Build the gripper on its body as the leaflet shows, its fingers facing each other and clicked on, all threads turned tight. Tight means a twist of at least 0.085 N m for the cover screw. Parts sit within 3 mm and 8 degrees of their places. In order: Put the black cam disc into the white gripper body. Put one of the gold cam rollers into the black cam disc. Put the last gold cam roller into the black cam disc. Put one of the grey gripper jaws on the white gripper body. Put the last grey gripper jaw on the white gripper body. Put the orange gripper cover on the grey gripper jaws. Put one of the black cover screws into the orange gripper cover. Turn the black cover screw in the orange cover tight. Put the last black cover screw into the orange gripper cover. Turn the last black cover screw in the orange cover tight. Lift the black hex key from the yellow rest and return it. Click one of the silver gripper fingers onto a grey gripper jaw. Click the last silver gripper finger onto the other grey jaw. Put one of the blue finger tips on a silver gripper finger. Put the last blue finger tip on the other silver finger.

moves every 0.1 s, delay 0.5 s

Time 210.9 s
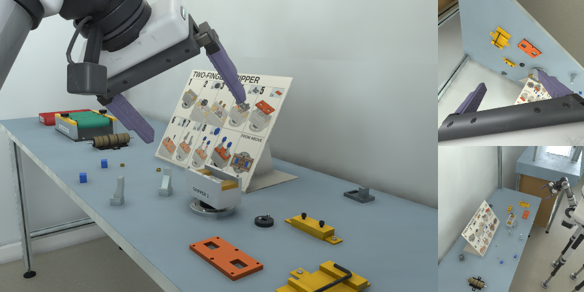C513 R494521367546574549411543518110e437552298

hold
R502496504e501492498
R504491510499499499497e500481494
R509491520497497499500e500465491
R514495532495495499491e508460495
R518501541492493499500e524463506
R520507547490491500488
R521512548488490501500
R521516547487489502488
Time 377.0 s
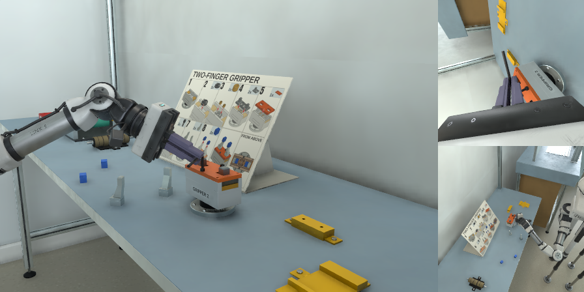C513 R492554445585544472457589510005e364566435

R498501501500511500500
R498501501500510500500
R498501501500510500500
R498500501500510500500
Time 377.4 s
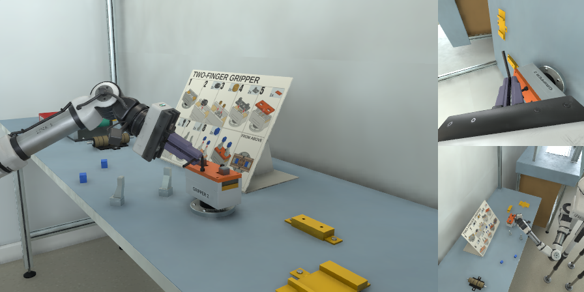C513 R491554445581545462458589515005e367567436

R498500501500510501500e510493509
R498500501501510500500
R498500502501510500500
R498500502500510500500
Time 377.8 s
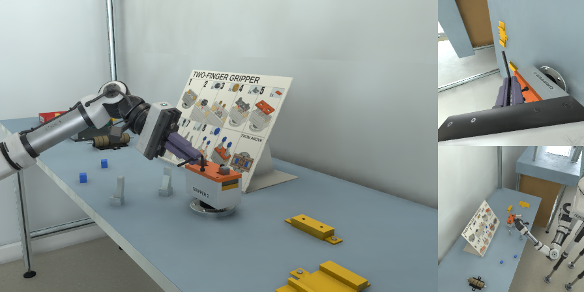C513 R490554445576544452461590520005e370566439

R498500502500509500500
R499500502500508499500e508495506
R499500501
hold
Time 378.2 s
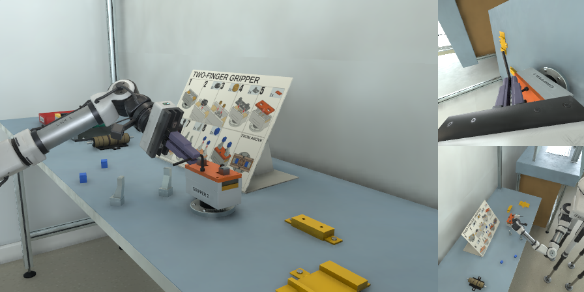C513 R489554446568545442463589525005e374564442

hold
R501500500501497500500
R501499500501494500500
R501497500500494500500
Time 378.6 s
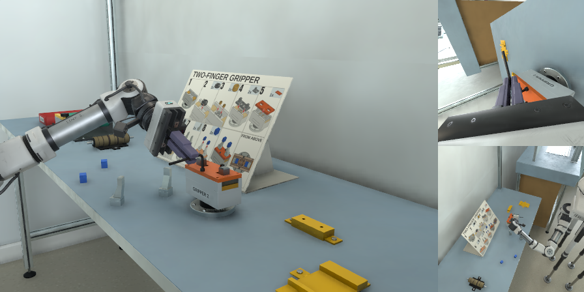C513 R488554446560544434467590529005e379563445

R502493499500495499500
R505487495
R511484488502500501500e504487507
R520486476505501504500e511478513
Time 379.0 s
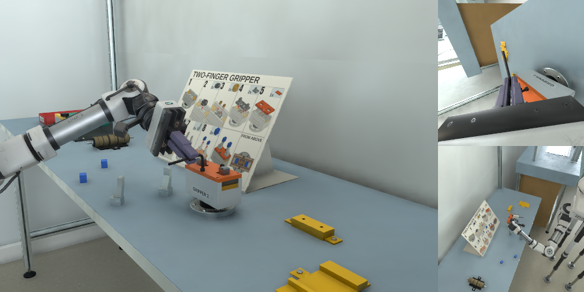C513 R488555446560544434467589530005e378562445

R528492465509501507500e517473516
R534498459513502510500e525464520
R535503458517502514500e534450523
R534507458520502518500e547438522
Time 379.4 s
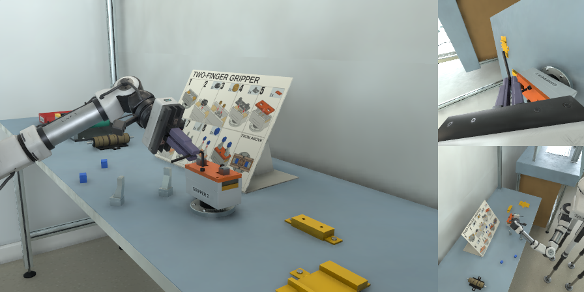C513 R489552445565544439465590528005e377562444

R533509459523503520500e558430518
R532511460524504522500e571426509
R531513461525504524500e585428496
R531513463526504525500e593434482
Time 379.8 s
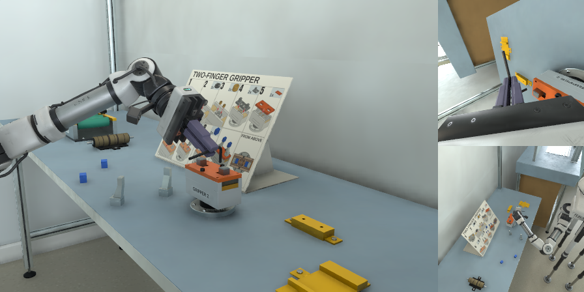C513 R500548433559557443458582538005e383551451

R530514463526504525500e597446468
R530515463524504524500e598460455
R529516463523504524500e594474445
R529519463521504522500e587491439
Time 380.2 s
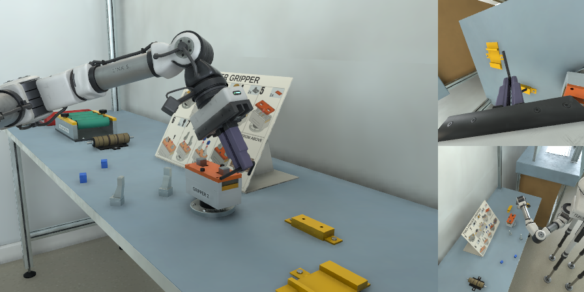C513 R514552416536586463441552562005e406524458

R529523463519504520500e577506437
R527530466515504516500e564518441
R524535470511503513500e550526448
R516538479506503508500e533526464
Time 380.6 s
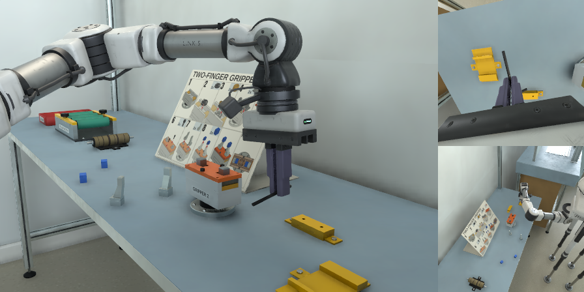C513 R526558401501600495434504575005e446501447

R509535488503502504500e519521479
R504527496501501501500
R501517499
R500508500
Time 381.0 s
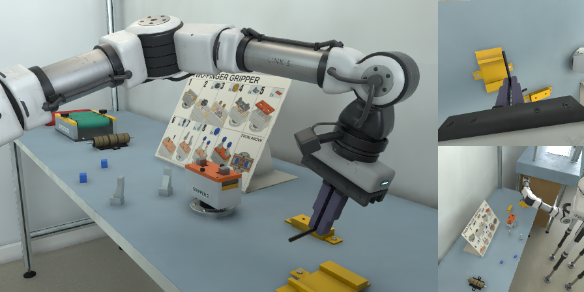C513 R537566388475595520442469575005e478502423

hold
hold
R500500500500500500510
R500500500500500500508
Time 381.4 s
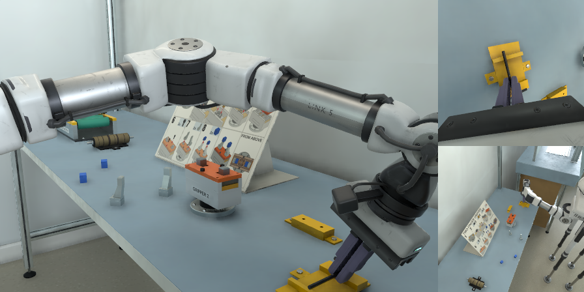C513 R543581381465589529448456573005e488510412

hold
hold
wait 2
R500500499
R502493498
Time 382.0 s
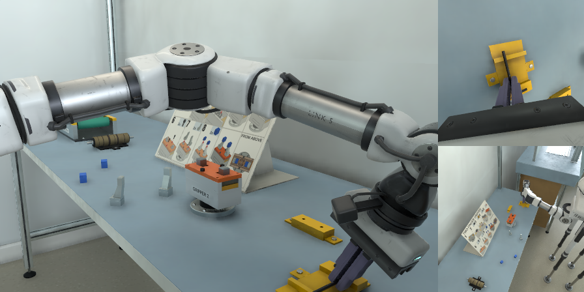C513 R543583381466589529448456573005e489512413

R503484498499499498500
R499476506498495490500
R492473515496491481500e467470538
R487477522494489473500e450469553
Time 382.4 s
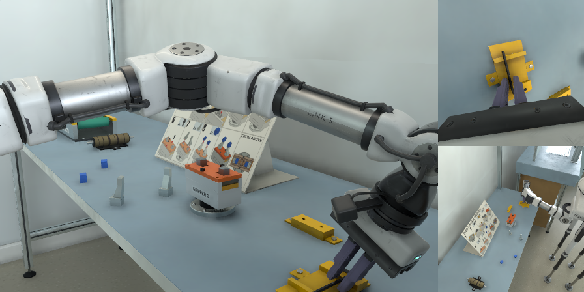C513 R543582381465589529448456573012e489512413

R485482524492489469503e439482560
R484487526490488468500
R482487528489485469505
R475487532490481474500
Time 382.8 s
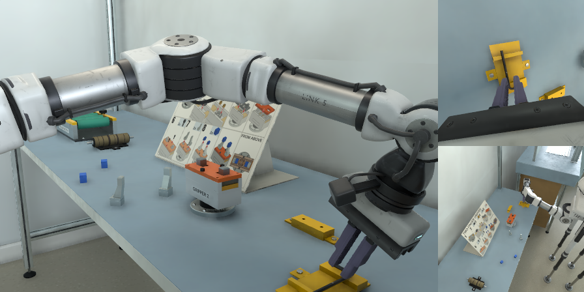C513 R544577381470591527444460573013e487508415

R469487536491477481508
R463489540493473489500e436497522
R461491542493470495503e441493514
R458492541493468498500e445493508
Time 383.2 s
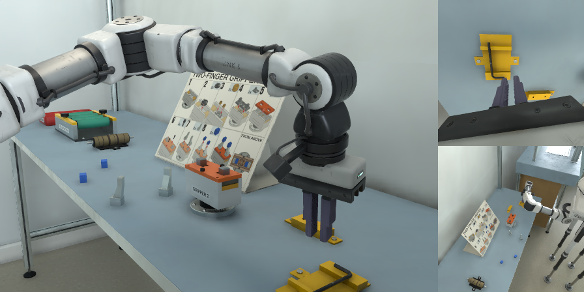C513 R538569390507599515423495564013e463500437

R457494541493467499503e446498506
R456495540494467499500e447513508
R456495540494467498500e448516505
R455496539494466498500
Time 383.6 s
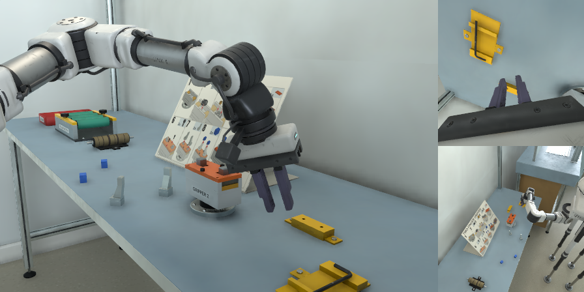C513 R524563407532594511409528530024e433500451

R454497539495466498503
R453498537496467497500e447501489
R453499536496468497500e448501486
R452499536496469498500e450500483
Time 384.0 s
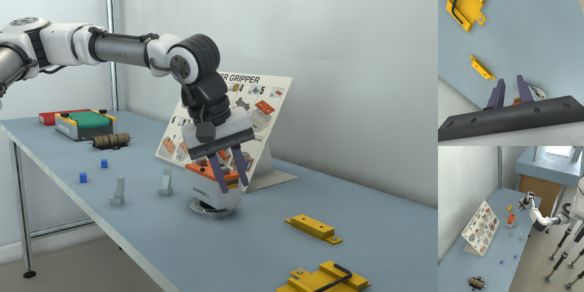C513 R506560423529594516406531484027e410500454

R451500535495470500500e455501482
R450502533491472503500e462502482
R449504530487474507500e469501484
R449506528484476509500
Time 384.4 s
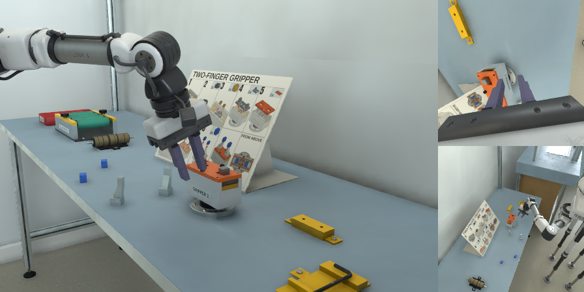C513 R487559438524594522427533441030e388503452

R452507525484479508500
R462510519487484506500
R472512514492489504500
R484510508496494502500e493503496
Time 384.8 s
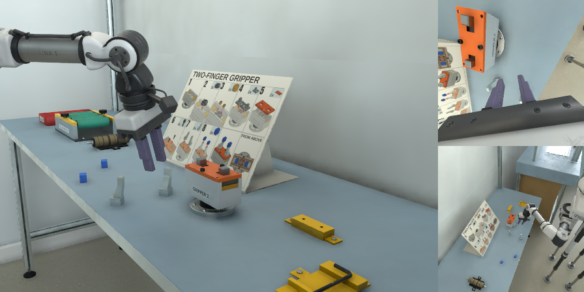C513 R467559452514597520457525413030e369504444

R491507505499497501500
hold
hold
R501500500500500500500
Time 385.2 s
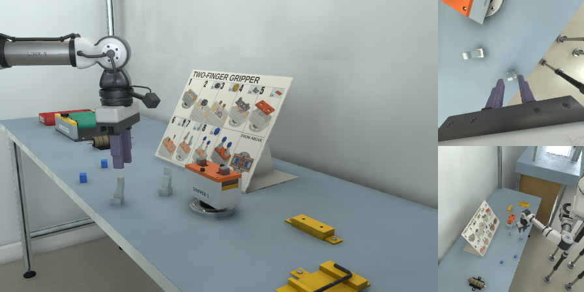C513 R449563461501600502481502402030e360507439

hold
R500500500
hold
R500504500
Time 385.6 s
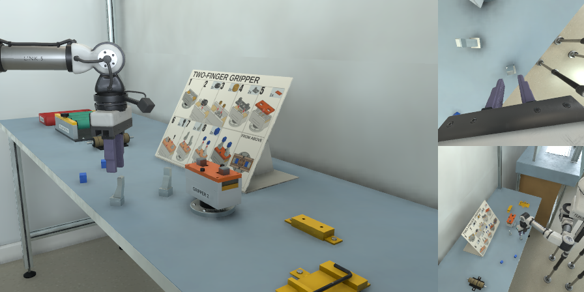C513 R445565463500600500485500401030e358508438

R501510499
R502516499
R501519499
R501520500
R500521500e501508502
R500519500e500505501
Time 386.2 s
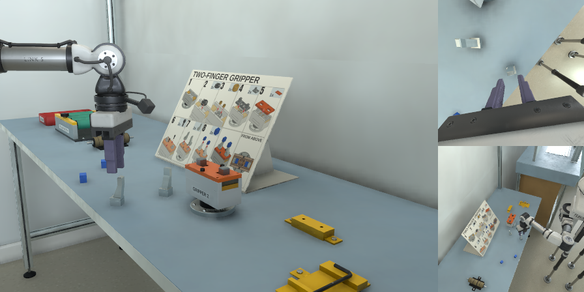C513 R446566463500600500485500401030e358508438

R500515500
R500509499
R500504500
hold
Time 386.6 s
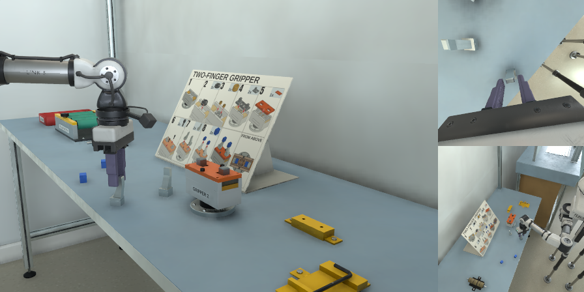C513 R446573462500600500486500401030e358512439

hold
R500500500500500500471
hold
hold
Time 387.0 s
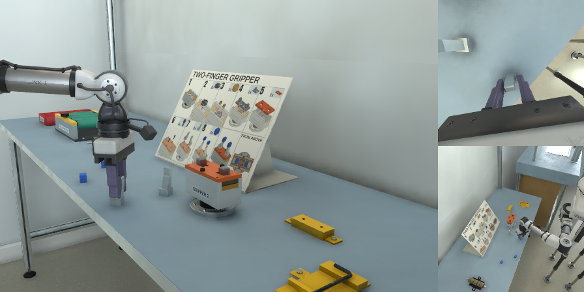C513 R446579462500600500485500401030e358514439

hold
hold
hold
hold
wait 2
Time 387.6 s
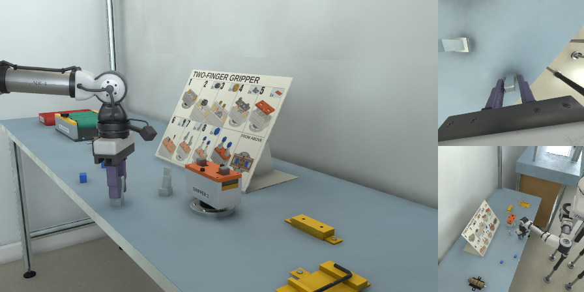C513 R446580462500600500485500401024e358514439

hold
R500491500500501500500
R502481500502503499500
R507469502506507498500
R513461503511512497500e500481496
R524456505516517495500e505478498
R534457505519520494500e508480501
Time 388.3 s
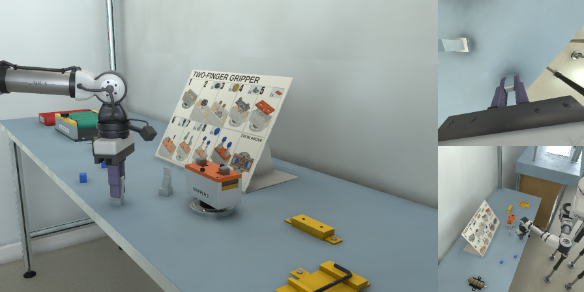C513 R446580462500600500485500401016e358514439

R542462505516523495500e521486509
R547468503510524499500e530487515
R550476501500524504500e546489522
R551482498491523509500e559491525
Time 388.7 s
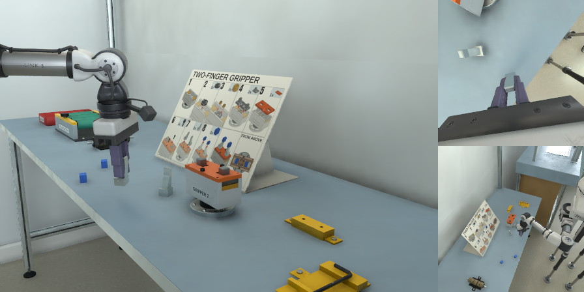C513 R450566463504599511473512404016e358509438

R549490497486521512500e568497525
R546496497485518512500e567500520
R537504498489513509500e554503513
R527509499494509505500
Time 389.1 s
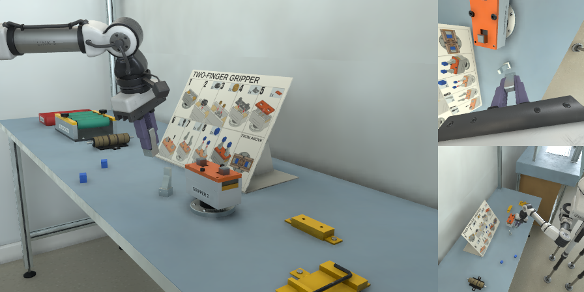C513 R467551465514596526446530421016e366502442

R514510500497505502500
R506508500
hold
R500502500
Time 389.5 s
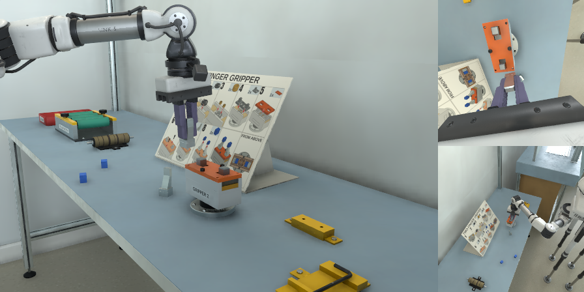C513 R487548464503600504422505437016e392500452

hold
hold
hold
hold
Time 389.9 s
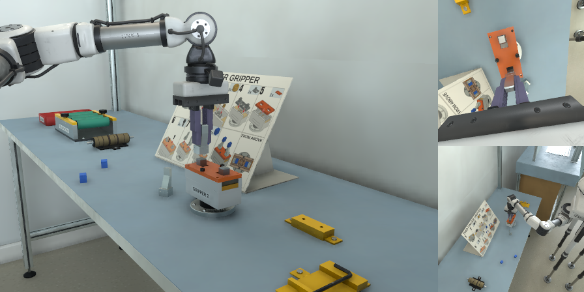C513 R492551464500600500418500442016e402503454

hold
R500499500
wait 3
R501504499500501500500
R501508499
R501509499
R500508499
R500509499
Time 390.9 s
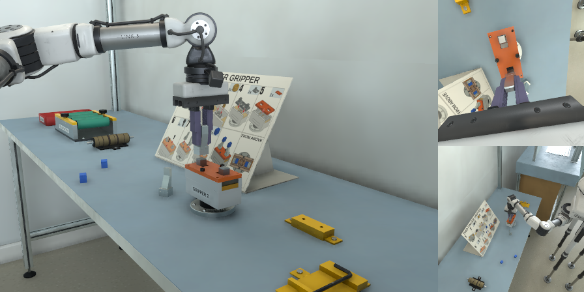C513 R492551464500600500419500442016e402503454

R500510500500500500500
R500509501e499501500
R500508500
R500511500
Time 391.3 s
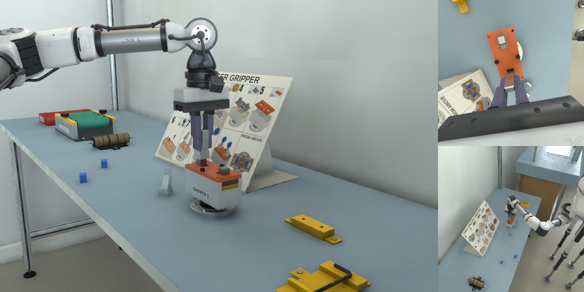C513 R492554464500600500418500443016e402504455

R500513500
R500513500
hold
hold
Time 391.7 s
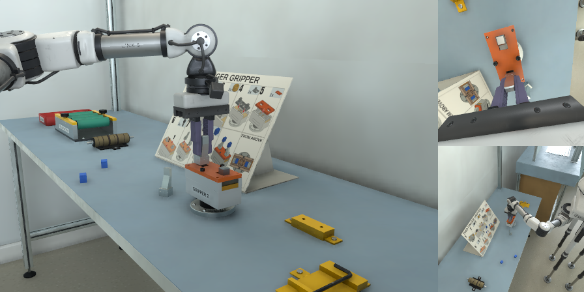C513 R492557464500600500418500443016e402506455

R500508501
R500503500
R500499500
R500496500
hold
R500496500
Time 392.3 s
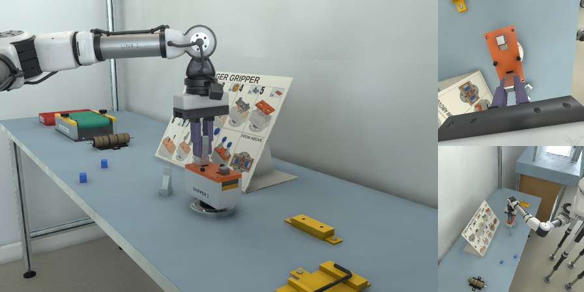C513 R492557464501600500418501443016e402506455

hold
hold
R500496500501500500510
R500496500501500500506
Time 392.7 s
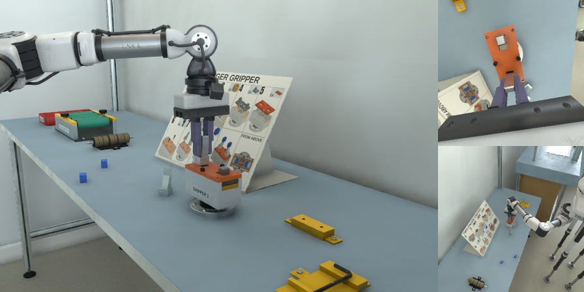C513 R492557464500600500418500443015e402506455

hold
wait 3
R500497500
R500488500
R500480500e501488497
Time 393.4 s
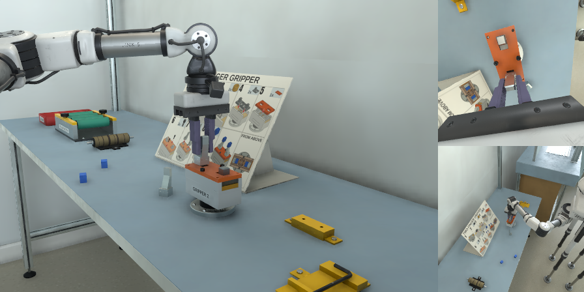C513 R492556464500600500418501443021e402505455

R500475500e502485496
R496475502501503500500e498488496
R490480506502508499500e490494497
R483490512505514497503e478499497
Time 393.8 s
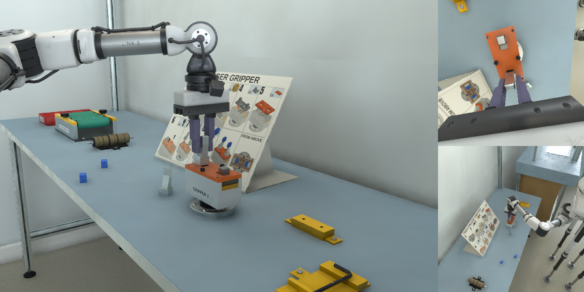C513 R492555464500600501418500443021e402505455

R478499517509521495500e466504496
R475507520512526495506
R475512520513529497500
R476518517509530501509
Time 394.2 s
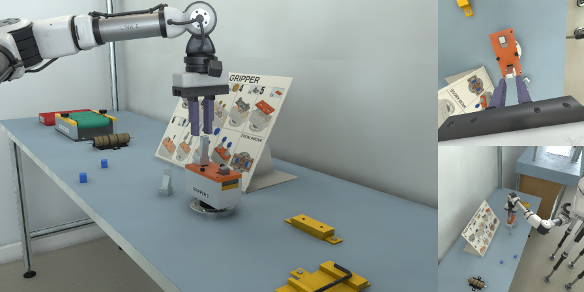C513 R491545464500600501416501445021e402500454

R478522513502531506500e480515498
R480526510496530509500
R483529507491528510500
R487529504490523509500
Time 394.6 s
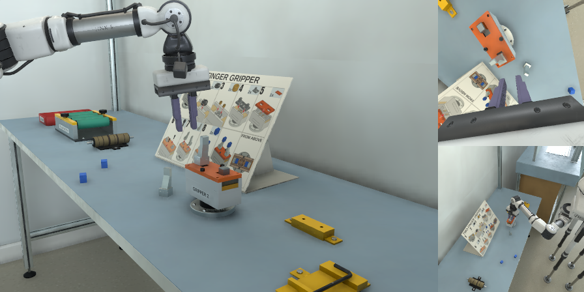C513 R482545471509599513404512474027e390502452

R492526502492518506500
R496519500496512503500e502508502
R498512500498506502500
R500505500499503501500
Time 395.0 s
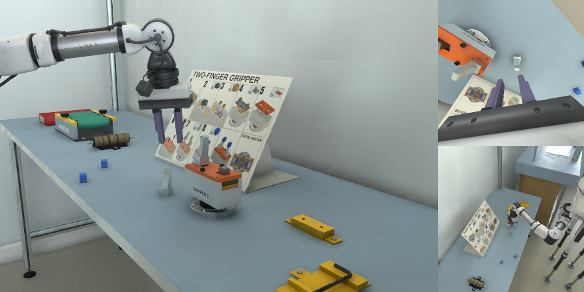C513 R473555476507599511401505516030e381508451

R500502500500501500500
hold
R500500500
hold
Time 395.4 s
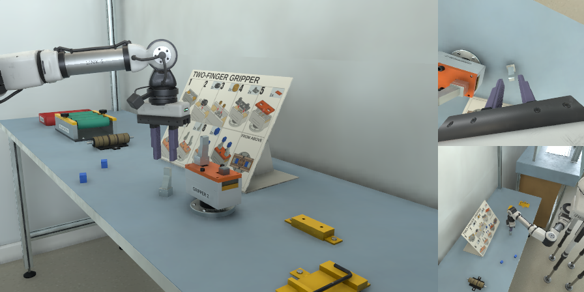C513 R471564477501600501407500537030e383515453

R500504500
R500510499
R500516499
R501519499
